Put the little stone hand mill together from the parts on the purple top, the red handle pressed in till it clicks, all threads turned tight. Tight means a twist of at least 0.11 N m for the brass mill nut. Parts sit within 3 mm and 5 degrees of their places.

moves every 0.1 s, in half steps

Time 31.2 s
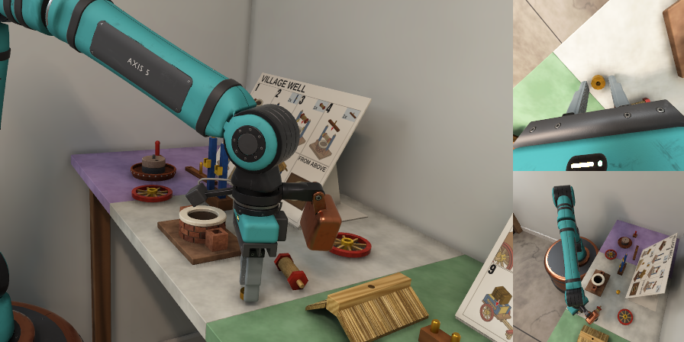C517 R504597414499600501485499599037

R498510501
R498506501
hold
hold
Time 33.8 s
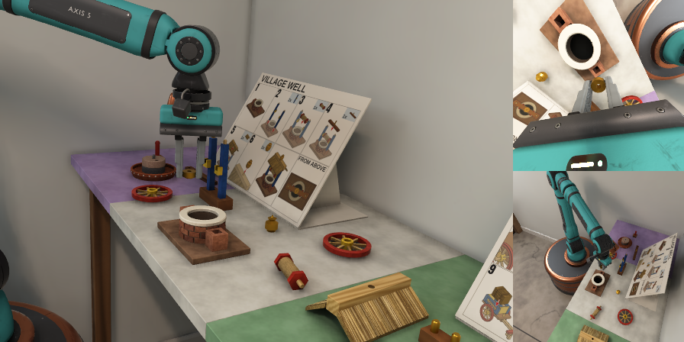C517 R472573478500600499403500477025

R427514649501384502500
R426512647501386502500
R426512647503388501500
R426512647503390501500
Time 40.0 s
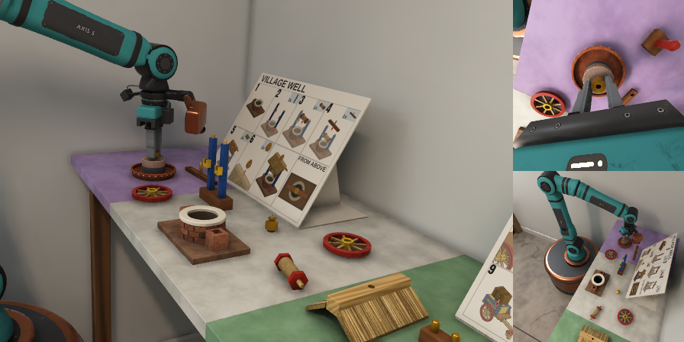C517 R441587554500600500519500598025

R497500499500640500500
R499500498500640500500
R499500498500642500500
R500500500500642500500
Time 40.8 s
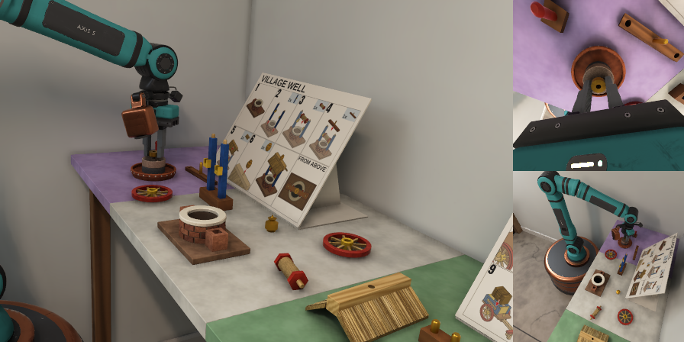C517 R441587554500600500593500464025

R499498498500582500500
R499498498500546500500
hold
hold
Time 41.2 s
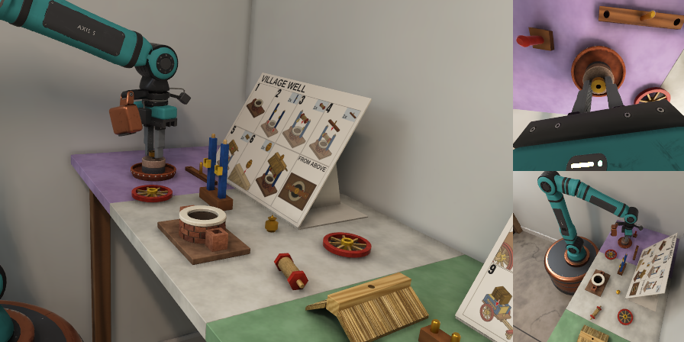C517 R441587554500600500580500440025

hold
hold
R500498500500500500510
R500498500500500500507
hold
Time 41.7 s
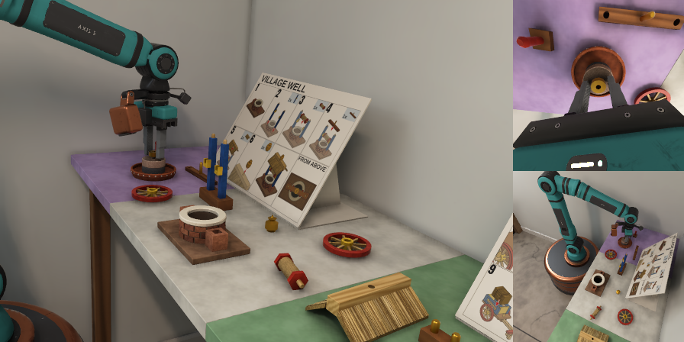C517 R442587554500600500580500440032

hold
R499498498500482500500
R499498498500448500500
R499498498500410500500
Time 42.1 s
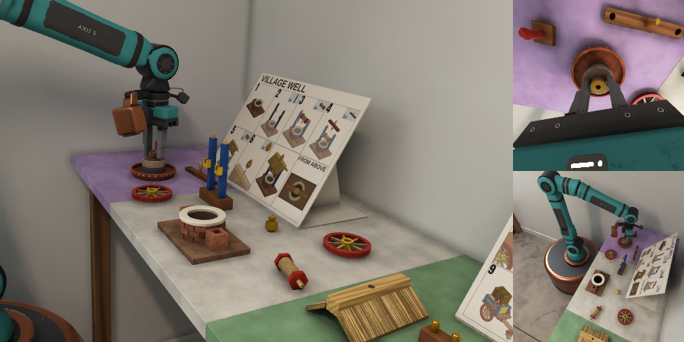C517 R442587554500600500589500453032

R497498499502382499500
R497498499502366499500
R497498499500360500500
R499498498500358500500
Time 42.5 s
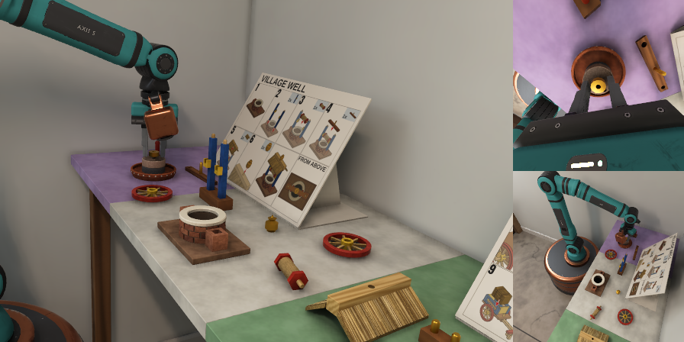C517 R441587554500600500596500529032

R499498498500358500500
R499498498502358499500
R499498498502358499500
R499498498502358499500
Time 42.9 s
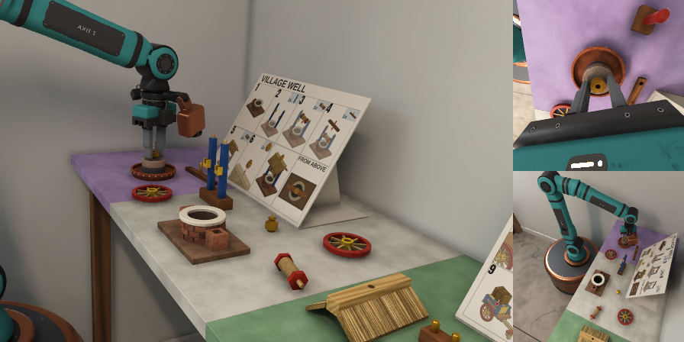C517 R441587554500600500543500590032

R499498498500360500500
R499498498500360500500
R499498498500358500500
R499498498502358499500
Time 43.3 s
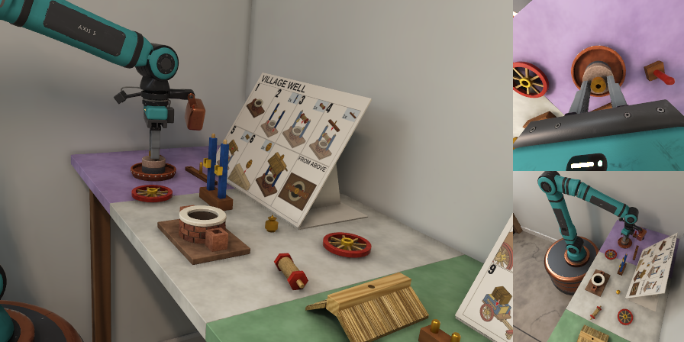C517 R441587554500600500462500592032

R497498499502358499500
R497498499500358500500
R499498498500358500500
R499498498500358500500
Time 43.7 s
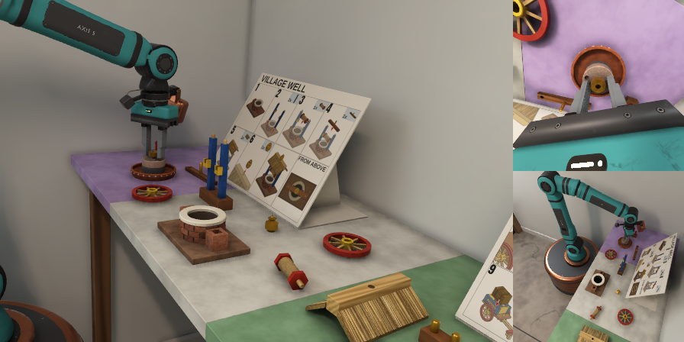C517 R441587554500600500406500533032

R499498498501358502500
R499498498500358500500
R500498500500358500500
R499498498500360500500
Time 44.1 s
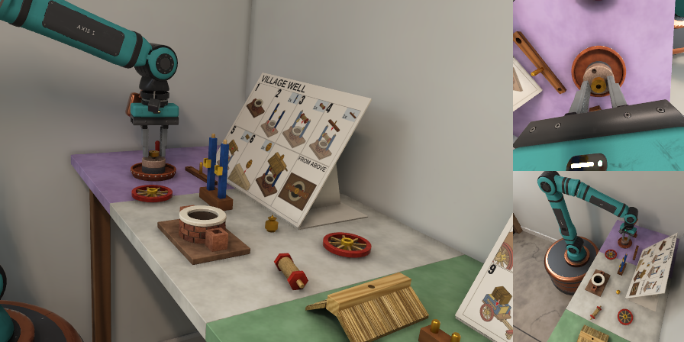C517 R441587554500600500412500452032

R499498498500360500500
R499498498498374501500
R499498498498402501500
R500498500498436501468
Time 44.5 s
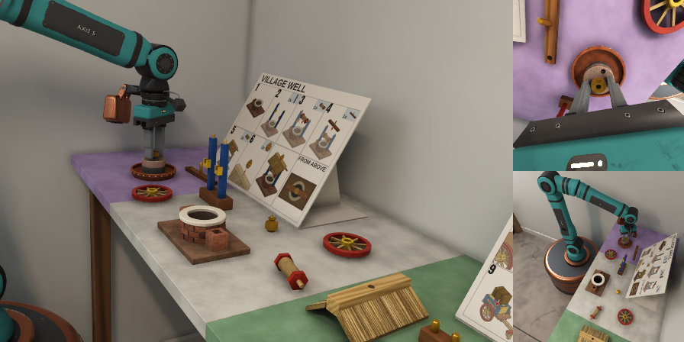C517 R441587554500600500459500409032

R499498498500468500500
hold
hold
R500498500500520500500
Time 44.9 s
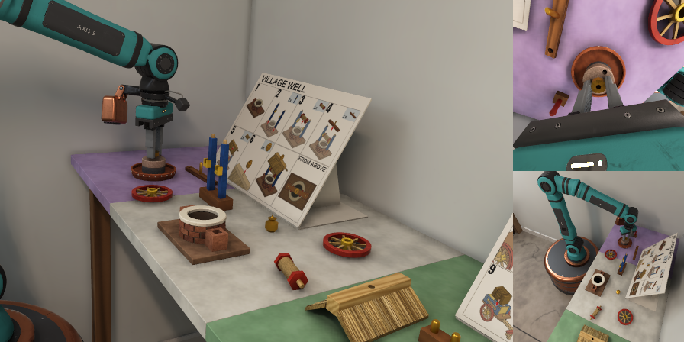C517 R441587554500600500472500404024

R500498500500552500500
R500498500500590500500
R500498500500618500500
R500498500500634500500
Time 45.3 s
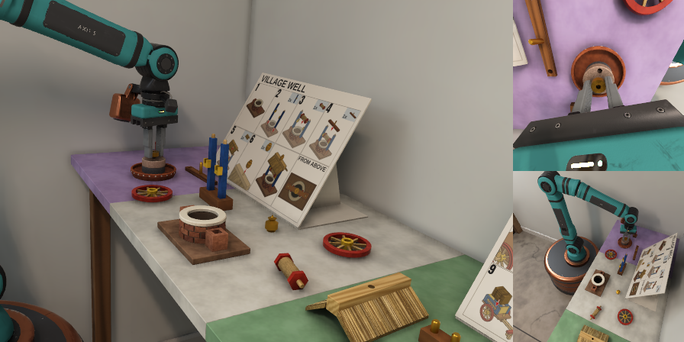C517 R441587554499600499428499430024

R500498500502640499500
R500498500502642499500
R500498500501644497500
R500498500499644498500
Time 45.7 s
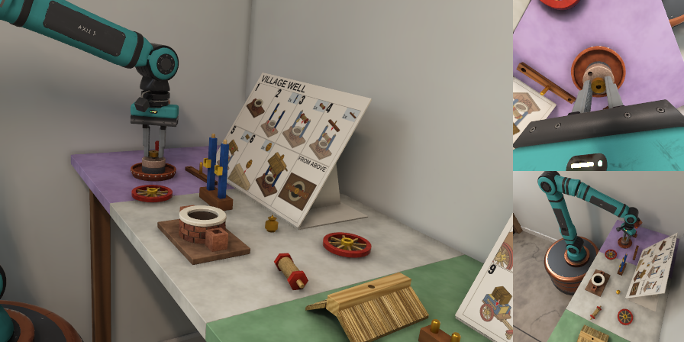C517 R441587554499600500400499506024

R500498500499644498500
R500498500502644499500
R500498500501644497500
R500498500501642497500
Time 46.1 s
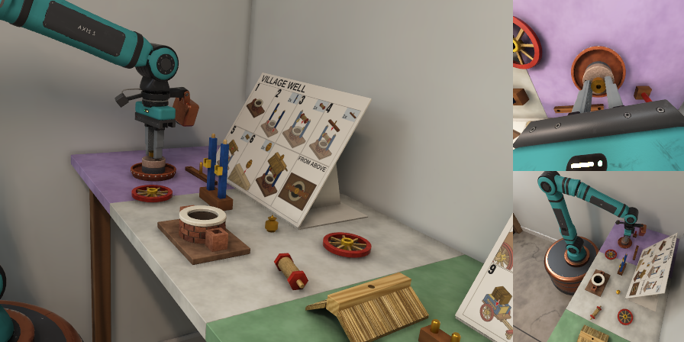C517 R441587554499600500438500579024

R500498500499642498500
R500498500499642498500
R500498500499644498500
R500498500499644498500
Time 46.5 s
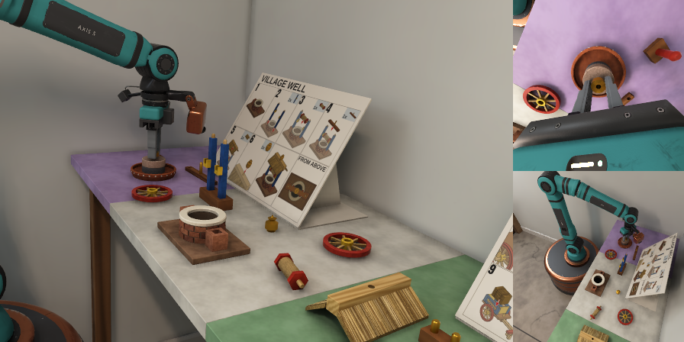C517 R441587554499600500517500599024

R500498500499642498500
R500498500499642498500
R500498500500642500500
R500498500500644500500
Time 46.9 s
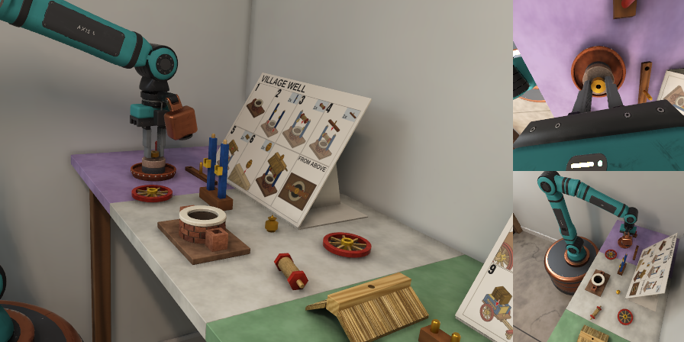C517 R441587554500600500584500554024

R500498500500644500500
R500498500500642500500
R500498500500642500500
R500498500500626500500
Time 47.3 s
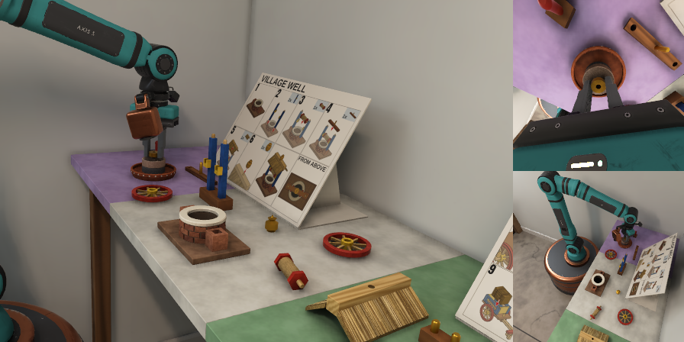C517 R441587554500600500596500473024

R500498500500600500500
R500498500500564500500
R500498500500534500500
hold
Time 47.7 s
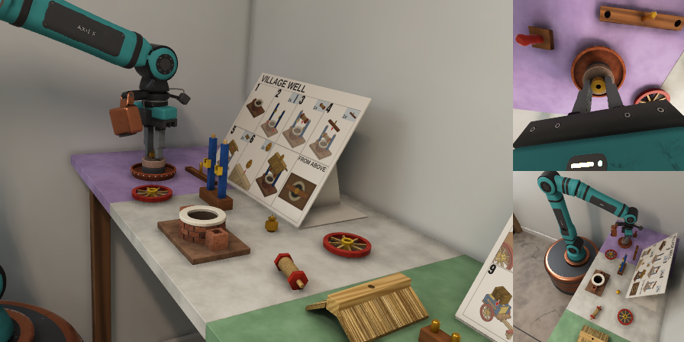C517 R441587554500600500581500441024

hold
hold
R500498500500500500510
R500498500500500500508
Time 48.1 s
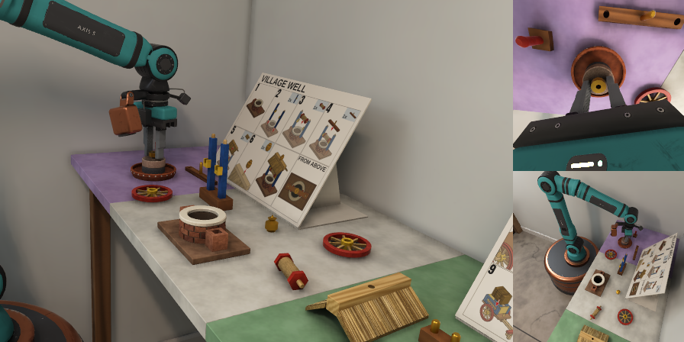C517 R441587554500600500580500439035

hold
hold
R498498497500494500500
R499498498500464500500
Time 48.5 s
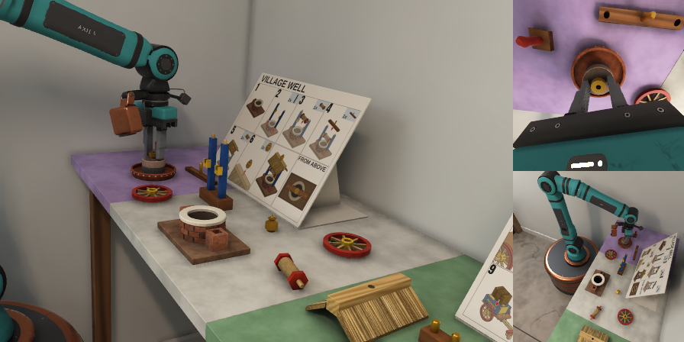C517 R441587554500600500581500441032

R499498498500430500500
R497498499500394500500
R497498499500374500500
R497498499500362500500
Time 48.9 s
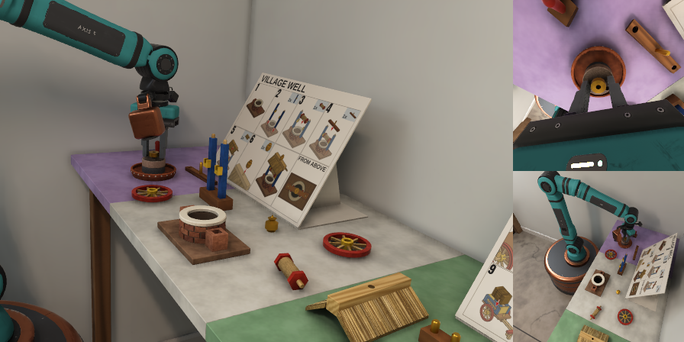C517 R441587554500600500599500488032

R499498498502360499500
R499498498502358499500
R499498498500358500500
R499498498500358500500
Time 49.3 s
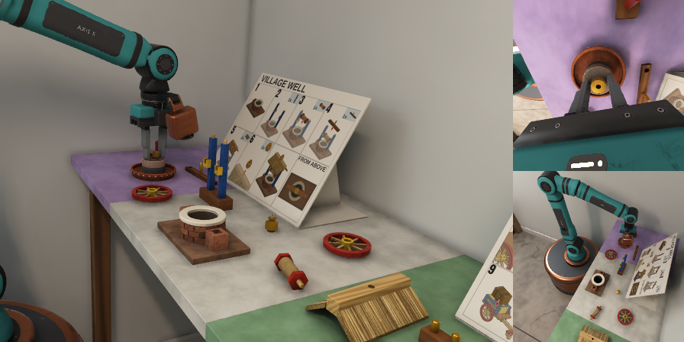C517 R441587554500600500569500573032

R499498498500358500500
R499498498500358500500
R499498498502358499500
R499498498500358500500
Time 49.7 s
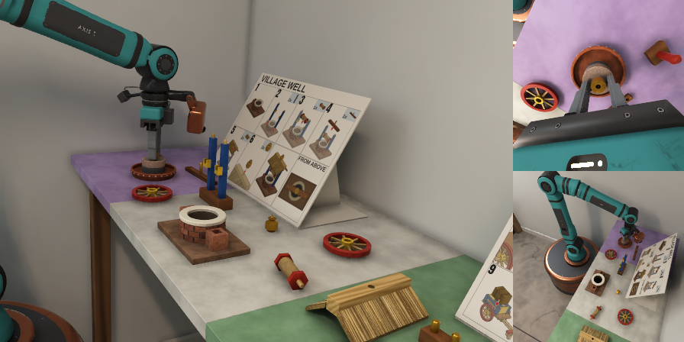C517 R441587554500600500502500600032

R499498498500358500500
R497498499500358500500
R497498499501360502500
R499498498501360502500
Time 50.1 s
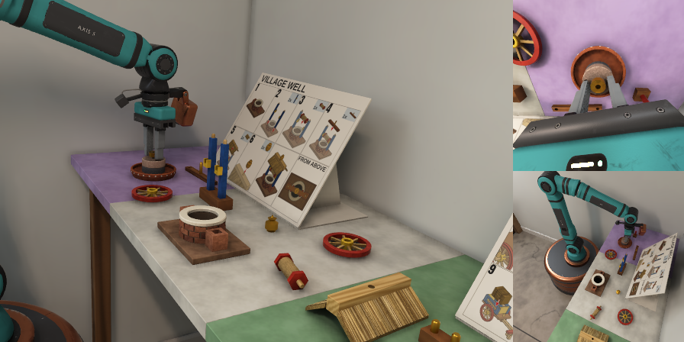C517 R441587554500600500421500561032

R499498498501358502500
R500498500500358500500
R499498498500358500500
R499498498500358500500
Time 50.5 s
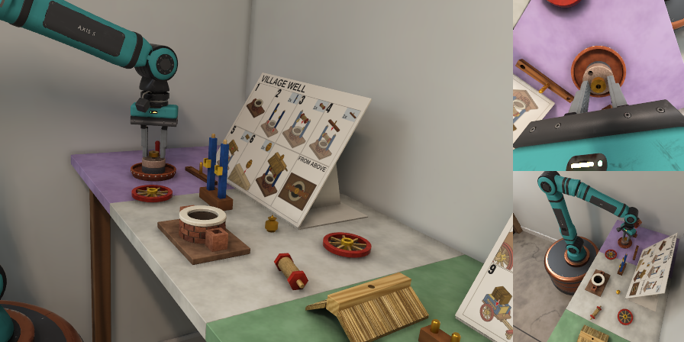C517 R441587554500600500402500482032

R499498498501358502500
R499498498501358502500
R500498500500364500500
R500498500500388500500
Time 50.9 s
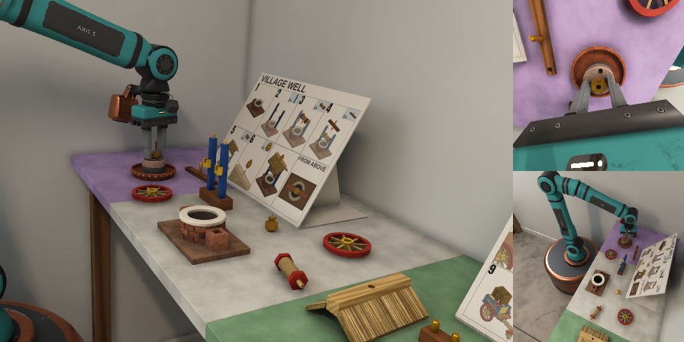C517 R441587554500600500439500421032

R499498498500418500468
R499498498500454500500
hold
hold
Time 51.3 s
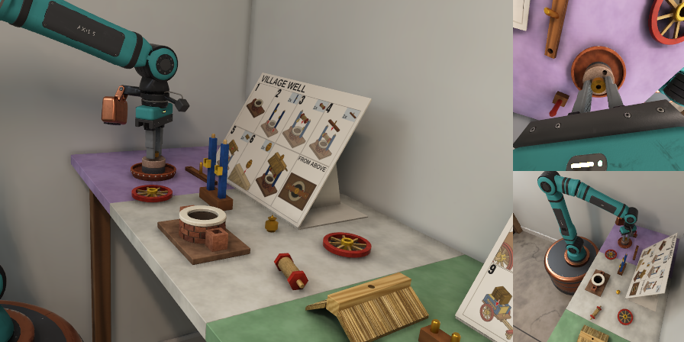C517 R441587554500600500472500404025

R499498498500506500500
R499498498500534500500
R500498500500570500500
R500498500500606500500
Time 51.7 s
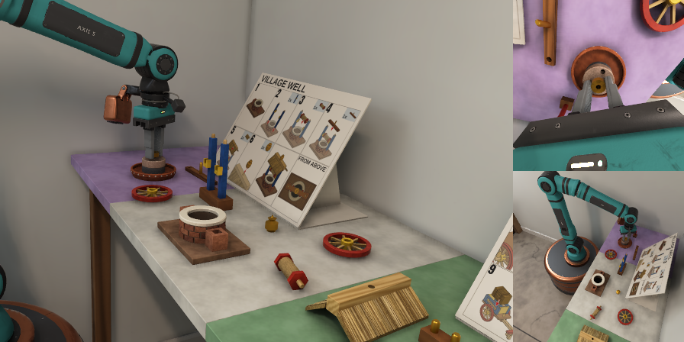C517 R441587554500600500457500410025

R500498500500626500500
R500498500500638500500
R500498500500642500500
R500498500500642500500
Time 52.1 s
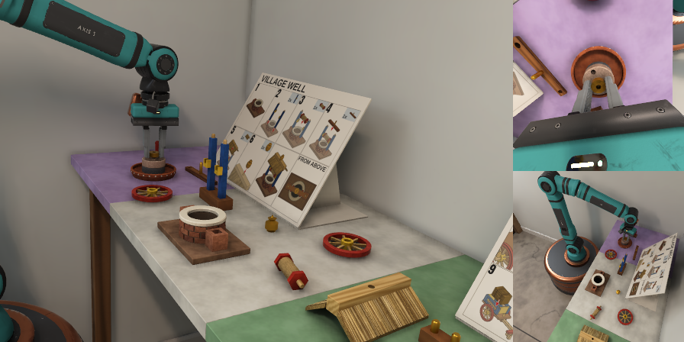C517 R441587554500600500403500476025

R500498500500642500500
R500498500500642500500
R500498500502642499500
R500498500501642497500
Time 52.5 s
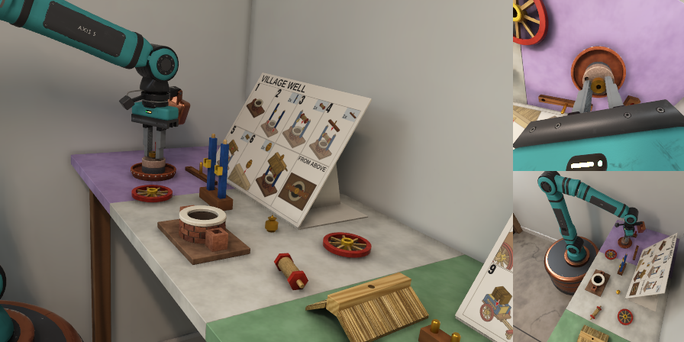C517 R441587554499600500417499555025

R500498500499642498500
R500498500499644498500
R500498500499644498500
R500498500499642498500
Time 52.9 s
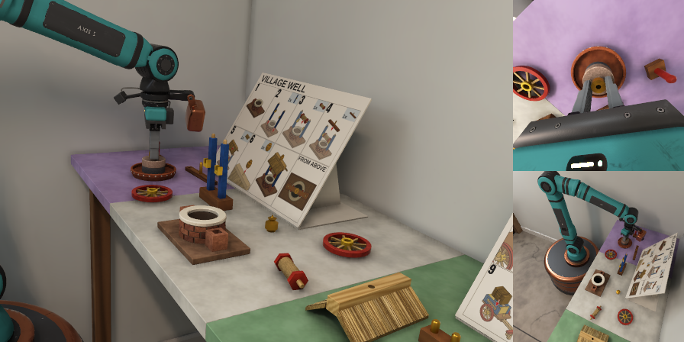C517 R441587554499600500486500599025

R500498500499642498500
R500498500499642498500
R500498500499642498500
R500498500499642498500
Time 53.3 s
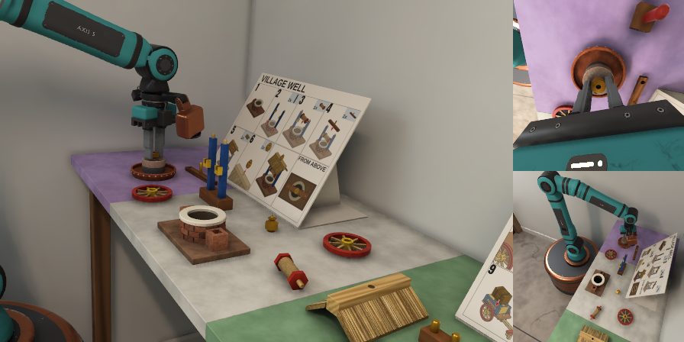C517 R441587554500600500564500577025

R500498500500642500500
R500498500500644500500
R500498500500644500500
R499498498500642500500
